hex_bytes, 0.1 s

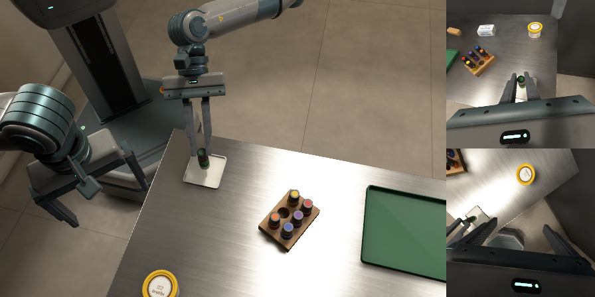R -253 615 269, 0 100 0, -87 0 -50, 128. L -96 698 422, 4 71 -71, -100 0 -5, 21. Camera 803, -6 85 52, 100 7 0

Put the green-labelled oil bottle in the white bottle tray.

800800800800800800000800800800800800800FFF
